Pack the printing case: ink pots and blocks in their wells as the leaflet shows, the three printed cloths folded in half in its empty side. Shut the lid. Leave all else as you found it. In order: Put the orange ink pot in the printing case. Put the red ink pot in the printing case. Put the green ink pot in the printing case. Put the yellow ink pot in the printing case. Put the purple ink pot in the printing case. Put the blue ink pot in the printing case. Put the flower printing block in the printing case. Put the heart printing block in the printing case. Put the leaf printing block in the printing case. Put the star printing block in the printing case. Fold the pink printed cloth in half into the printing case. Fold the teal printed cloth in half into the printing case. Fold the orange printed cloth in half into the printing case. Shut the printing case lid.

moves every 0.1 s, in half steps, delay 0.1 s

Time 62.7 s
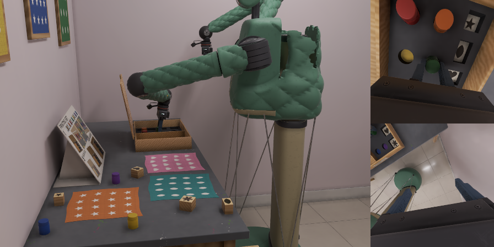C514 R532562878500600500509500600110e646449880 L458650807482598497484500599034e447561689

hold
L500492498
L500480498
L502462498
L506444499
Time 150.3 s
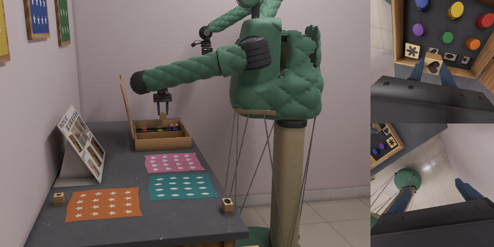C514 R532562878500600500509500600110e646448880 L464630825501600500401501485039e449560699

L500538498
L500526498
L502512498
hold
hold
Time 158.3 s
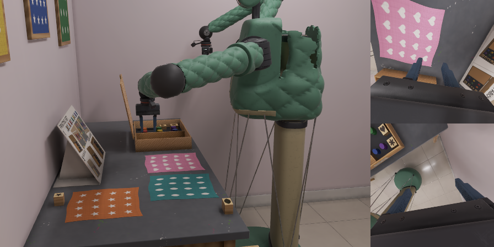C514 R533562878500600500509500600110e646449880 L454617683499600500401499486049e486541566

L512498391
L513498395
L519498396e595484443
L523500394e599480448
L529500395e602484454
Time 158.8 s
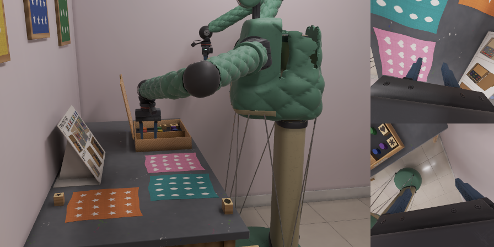C514 R533562878500600500509500600110e645449880 L458617654499600501401499486049e513537546

L533500398498500498503e603486456
L537500400500502500500e604484465
L543500401500502500504
L548500406
L551502410
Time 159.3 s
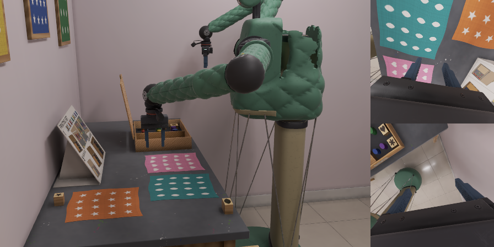C514 R533561878500600500509500600110e645449881 L468618626500600501401500487053e545532534

L558502409
L561502412
L564502418500502500500
L569502417498502500504e619482499
L571502417e614484508
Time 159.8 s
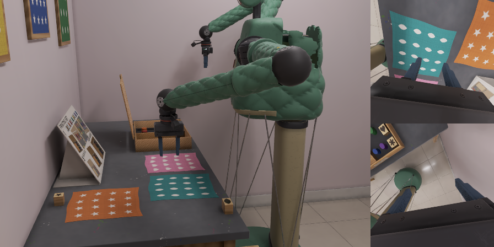C514 R533561877500600500509500600110e645449881 L484620602500600501401500488053e577526530

L570504419500500500505e615482513
L570504421
L570504419500502500500
L568502421
L570502423e593476530
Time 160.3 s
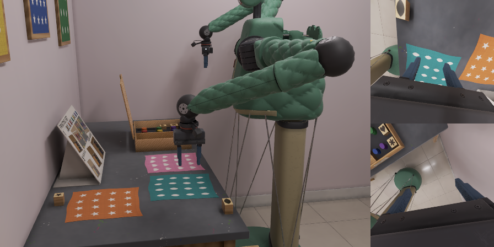C514 R533561877500600500509500600110e644449881 L503621579500600501401500489058e609520535

L577508426498500500503e592480534
L582514435e584478536
L580518451e574474533
L571520468e562480529
L561520481e545484525
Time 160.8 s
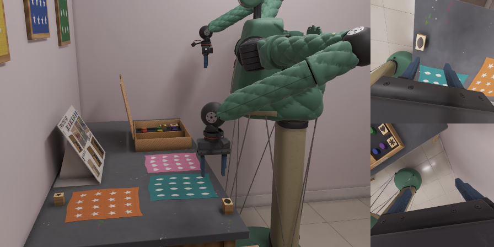C514 R533561878500600500509500600110e644449881 L524625562499600500401499489061e633514544

L552518487e537488522
L538512491e526492516
L525508494e517496510
L512504498
L504500501
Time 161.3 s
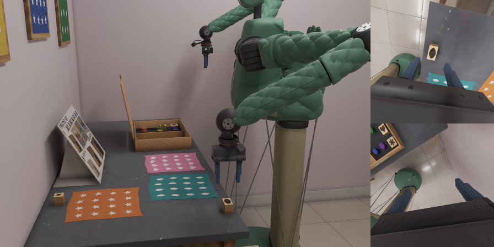C514 R533561878500600500509500600110e644449881 L535630558500600500401500489061e642511549

hold
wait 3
L499498504
hold
hold
hold
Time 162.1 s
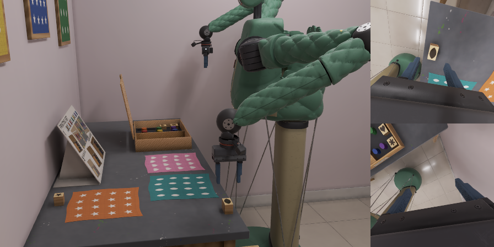C514 R533561878500600500509500600110e644449881 L535630559500600500401500489061e643510549

L500508500500500500497
L498520500500500500496
L498532500
L498540500500502498500e478514485
L498546500e476520484
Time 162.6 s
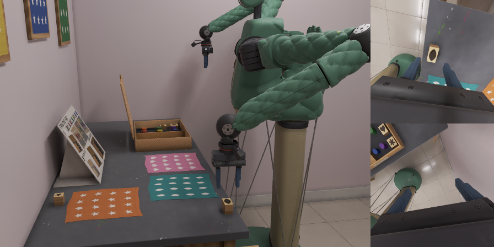C514 R533561878500600500509500600110e644449881 L535635559500600500401500489057e640511548

L500544500500500500496
L500540500
L500532500
L502526502
L500520502e489514494
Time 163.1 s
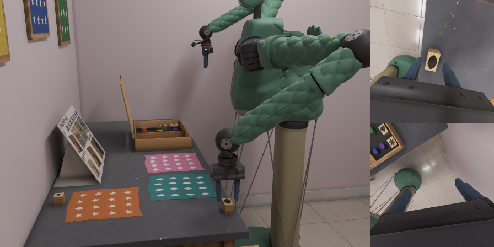C514 R533561877500600500509500600110e644449881 L535647559500600500401500490053e633515544

L502516500
L502510500
hold
L500500502
L500498502500500500468
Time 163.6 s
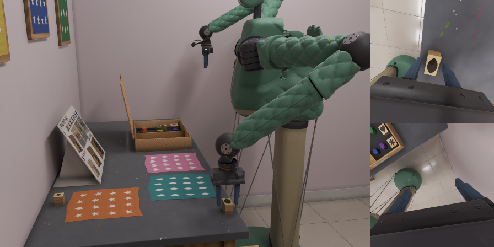C514 R533561877500600500509500600110e644449881 L535651558500600500401500490053e631517543

hold
hold
hold
hold
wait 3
L498482500
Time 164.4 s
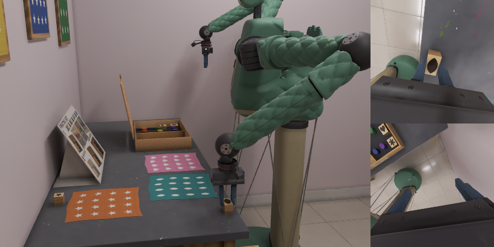C514 R533561877500600500509500600110e644449881 L535651559500600500401500490029e631517542

L494464499
L490446501e521490511
L486434502e525488512
L472418514e517490509
L458414528500504500500e502490500
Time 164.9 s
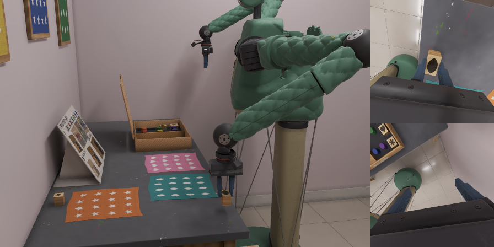C514 R533561877500600500509500600110e644449881 L532640558500600500401500489029e635515545

L443432546500510500500e474500486
L432452563500514500500e447510474
L425474572500516500500e420520466
L425488574500516500500e408528464
L424492578500516500500e402528464
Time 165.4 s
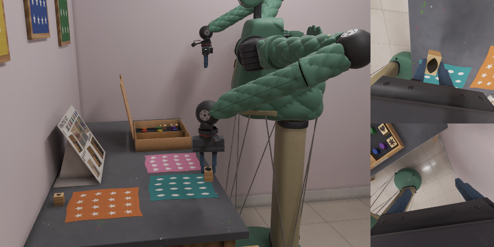C514 R533561878500600500509500600110e644449881 L516624572500600500400500499029e625516540

L426492578500516500500e391524468
L430490579500516500500e389524474
L427490582502516500500e386526477
L430490579502516502500e385524485
L430490581500516502500e382528489
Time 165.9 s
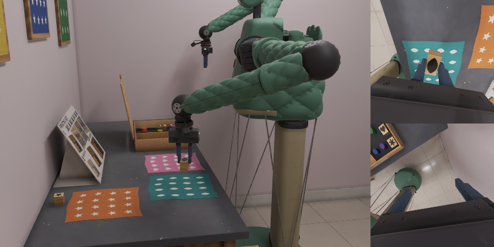C514 R532561877500600500509500600110e644449881 L495623593501600500401501514029e595523532

L434490581500516502500
L437492584500516500500
L438492590500516500500
L443494589500516500500
L446492593502516502500
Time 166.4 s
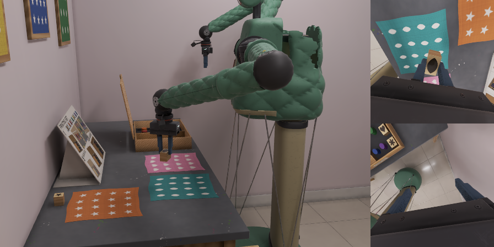C514 R532561877500600500509500600110e644449881 L476621616500600500404500529029e561530531

L452492596502516502500
L458492597500516500500
L459494601500518500500e372518544
L463496602500520502500e378514549
L469496603500520502500e383514554
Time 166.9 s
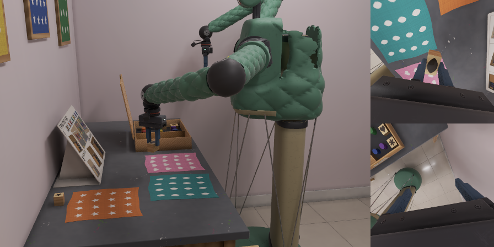C514 R532561878500600500509500600110e645449881 L462620643500600500410500544029e528535540

L475496601500520500500e388512559
L479496604502520500500e392512565
L483496607502520500500
L486496607500520500500
L489496605500518500500
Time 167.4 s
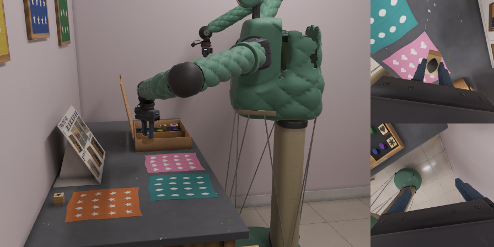C514 R532562878500600500509500600110e645449881 L455620672500600500421500561029e497539556

L493498606502518500500e409512584
L499500605502520500500e414512589
L501500603500518502500e418510591
L503498606500518502500
L501498603502518500500
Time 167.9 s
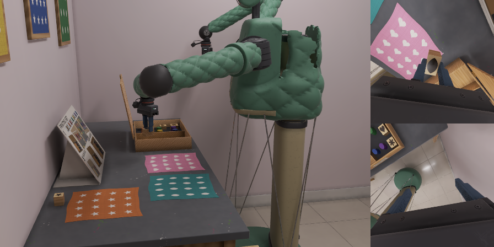C514 R532562878500600500509500600110e645449880 L453620702500600500433500574029e473542580

L501498607502518500500
L503500606502518500500
L503500606500520500500e444510609
L501500607500520500500e447506612
L501498605502518500500e456508609
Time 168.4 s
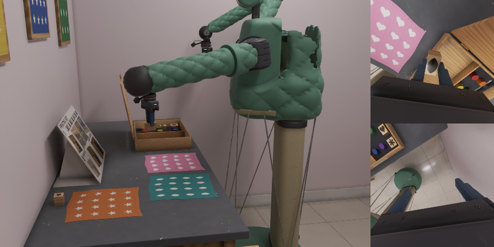C514 R532562878500600500509500600110e645448880 L453621732500600500447500585029e455546607

L503498606502518500500e462510610
L503496606502518502500
L501498603502518502500
L501500605502520500500
L499500607500520500500
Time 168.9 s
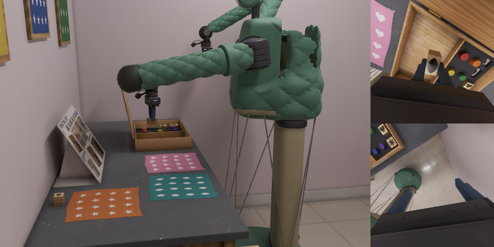C514 R532562878500600500509500600110e646448880 L453621761500600500463500593029e445547637

L495498604500518500500
L493498602502516500500
L493500604502512502500
L491500606502508502500
L487500601502506500500
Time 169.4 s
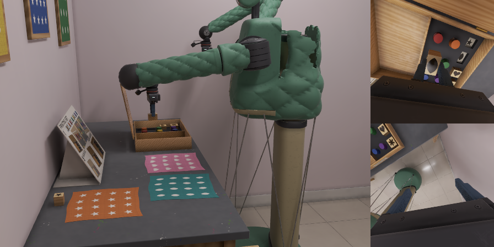C514 R532562878500600500509500600110e646448880 L451622791500600500478500598029e442549667

L483502603502508500500
L482514598502508502500
L483528590502506502500
L490546557
L494558525
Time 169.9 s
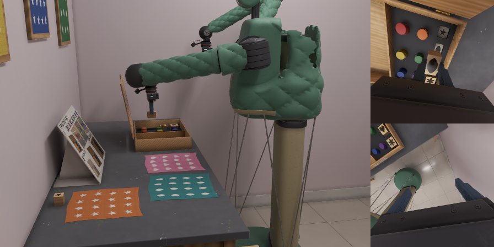C514 R532562878500600500509500600110e646448880 L446626819500600500485500599029e446552694

L497550504
L500534498
L501518496
hold
L502496498
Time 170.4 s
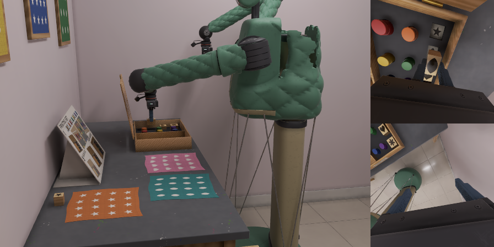C514 R532562878500600500509500600110e646448880 L445638823500600501485499599029e448558698

hold
hold
L502496498500502500500
L503498496
L501504496498500500500
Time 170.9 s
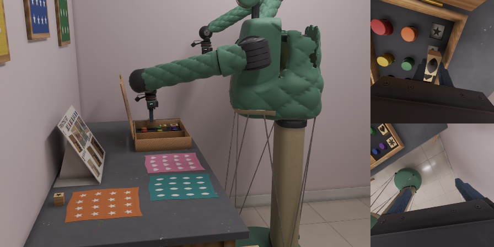C514 R533562878500600500509500600110e646448880 L445638823500600500486500599029e448558698

L501506496
L501506496
L501506496
L503506496
L502506498
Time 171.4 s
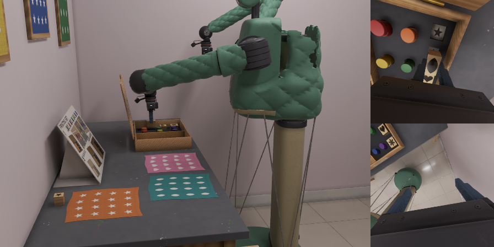C514 R532562878500600500509500600110e646448880 L445640822500600499486501599029e448559698

L500506498
L500506498
L502508498
L502508498
L503506496
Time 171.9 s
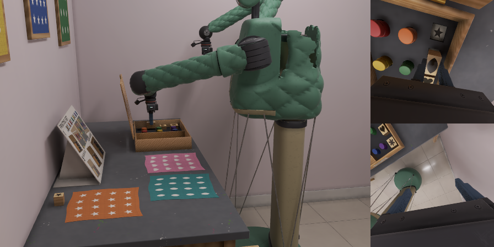C514 R532562878500600500509500600110e646448880 L445643822500600499485501599029e449561699

L503506496
L502506498
L502506498
L502508498
L502508498
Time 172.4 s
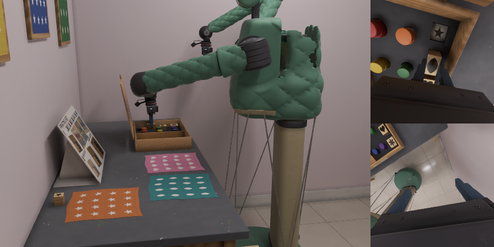C514 R532562878500600500509500600110e646448880 L445646822500600499485501599029e449562699

L502506498
L502504498
L502502498
L500500498
hold
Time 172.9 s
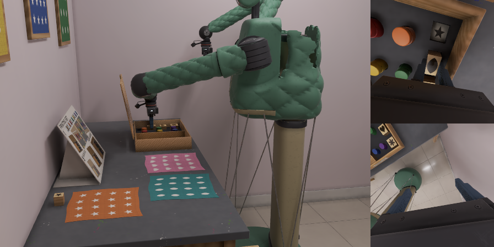C514 R532562878500600500509500600110e646448880 L445649822500600499486501599029e450563699

hold
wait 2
L503496496
L505494495
hold
hold
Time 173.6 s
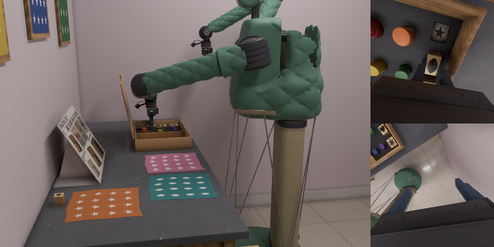C514 R532562878500600500509500600110e646448880 L445649822500600500485500599029e450563699

hold
L503496496500500500510
L503496496500500500507
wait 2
L502490498
L502476498
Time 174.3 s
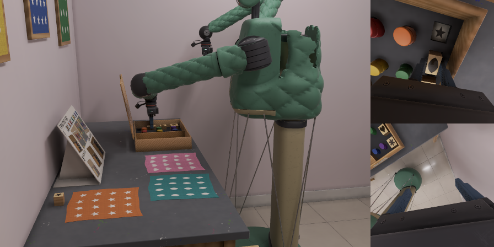C514 R533562878500600500509500600110e646448880 L445648822500600500485500599036e449563699

L500456498
L500442498
L502432498
L502430498
L500444498
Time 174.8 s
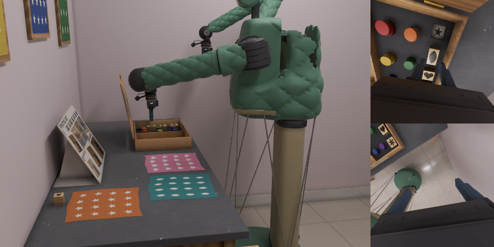C514 R532562878500600500509500600110e646448880 L445635822500600500485500599036e448557697

hold
hold
L502498498
hold
L504494488
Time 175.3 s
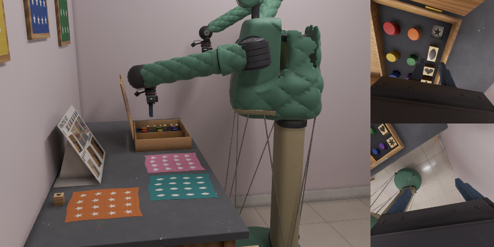C514 R532562878500600500509500600110e646448880 L445630822500600500485500599036e447553697

L508490475
L512484459
L516480444
L517476424
L521472408
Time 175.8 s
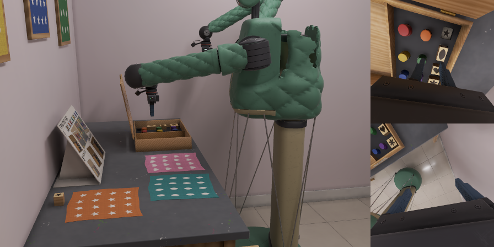C514 R532562878500600500509500600110e646448880 L448627812500600500485500599036e445551689

L523472400
L521474394
L515478393498498498500
L512480391498492500500
L506484390498484500500
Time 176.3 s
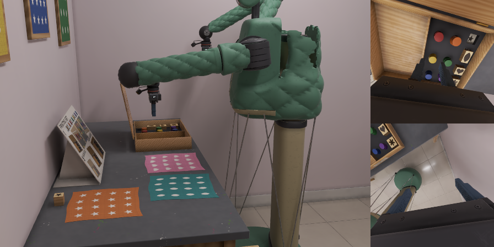C514 R533562878500600500509500600110e646448880 L453621784500600500484500599036e442547662

L502488387498480502500
L498490389496478501500
L494492388496478501500
L493496392498478502500
L493498392498478502500
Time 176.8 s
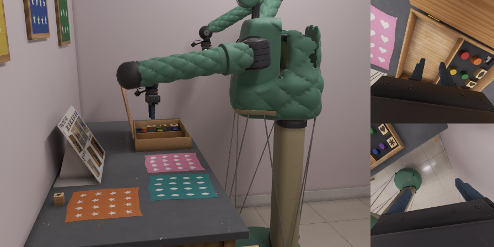C514 R532562878500600500509500600110e646448880 L452618754498600498465501594036e446544633

L491496392498478502500
L492496390498478502500
L492496390498480502500
L492496390498480502500
L493496392498478502500e549486412
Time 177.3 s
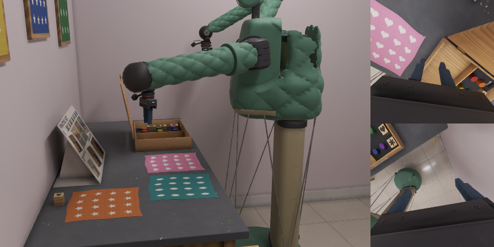C514 R533562878500600500509500600110e646449880 L449618724497600496447502585036e456542604

L494496388498478502500
L492494390498478502500
L491494392497478504500
L491496392497478504500
L491496392498478502500e567486427
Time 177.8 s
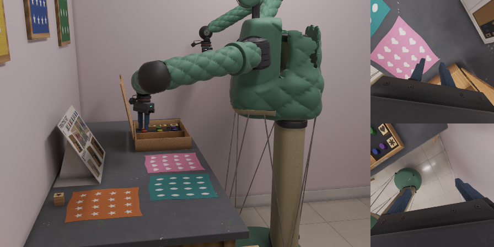C514 R533562878500600500509500600110e646449880 L447617694495600493430501571036e473539578

L489496391498478502500e569482431
L489496393498478502500
L487498391498476502500
L486498387497476504500
L486498391497476504500
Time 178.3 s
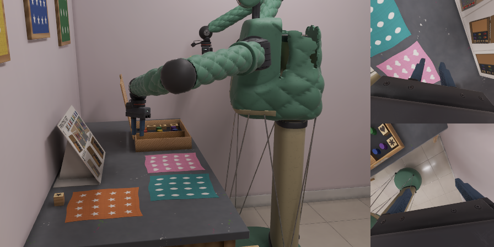C514 R533562878500600500509500600110e645449880 L443617664495599491416501554036e495536558

L484498391498476502500
L482496390496476501505e562488463
L481498394496476501500e555488470
L479498396498474502509e552490473
L479500396498474500500
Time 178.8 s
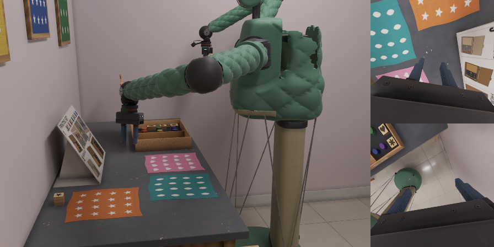C514 R532561878500600500509500600110e645449880 L438617634496599487406501533045e515534545

L477500396496474499503
L473500393496472501500
L471500395498472502504
L471500397498472502500
L466502400496470501505
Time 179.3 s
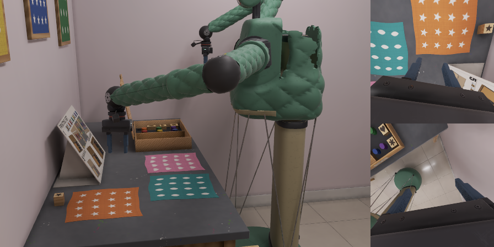C514 R532561878500600500509500600110e645449881 L430618605500599485400501507052e528533539

L457504403496470501500
L446508413496472501503e477500509
L432514425498474500500e455502518
L419518444498482500500e435506527
L408522462e422510535
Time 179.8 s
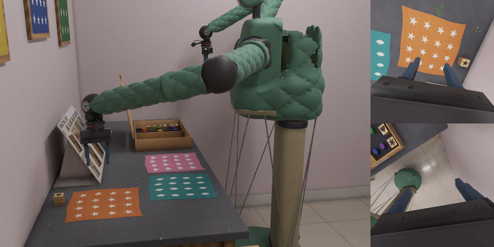C514 R532561877500600500509500600110e645449881 L415621580505599484402502481060e526533540

L406524480
L414522494
L427518502
L441514506
L454510508
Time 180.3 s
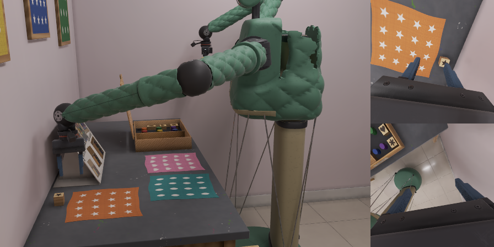C514 R532561877500600500509500600110e645449880 L392628575505598483402502479060e507536550

L467506505
L479502503
L493500503500500502500
hold
hold
